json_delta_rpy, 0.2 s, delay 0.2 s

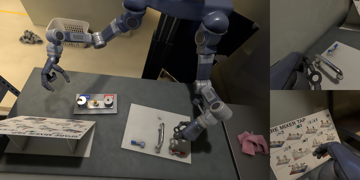R 511 -463 210, 39 61 -69, 84 -54 -1, 67, tips 15 6 125, 23 88 126, 7 88 125, -10 40 66, -21 39 59. L 548 173 127, -13 -34 -93, -94 35 0, 18, tips 17 -21 107, 17 -65 108, 6 -44 67, -10 -41 60, -21 -40 54. Base. Camera 805 -75 828, -52 -2 -85, -24 96 12

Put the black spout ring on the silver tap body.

{"left": {"position": {"x": -5.4, "y": -46.0, "z": 2.2}, "rotation": {"roll": -0.3, "pitch": 0.0, "yaw": 1.0}, "grip": 0.04, "index": {"index_x": 0.1, "index_y": -1.0, "index_z": 0.0}, "middle": {"middle_x": 0.0, "middle_y": -0.1, "middle_z": -1.4}, "ring": {"ring_x": 0.4, "ring_y": -0.4, "ring_z": -1.0}}}
